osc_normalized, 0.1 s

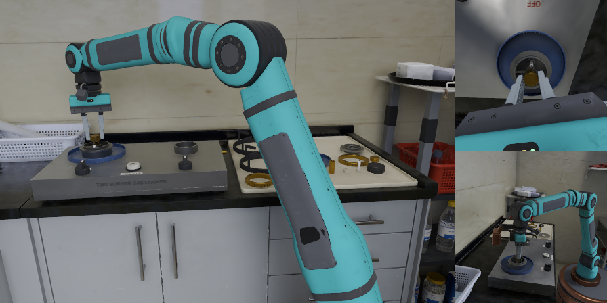R 606 599 134, 0 0 -100, -26 97 0, 29. Camera -461 302 402, 95 -9 -30, -10 -99 -2

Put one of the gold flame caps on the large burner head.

[0.006, -0.002, -0.012, 0.000, 0.000, 0.000, 0.66]
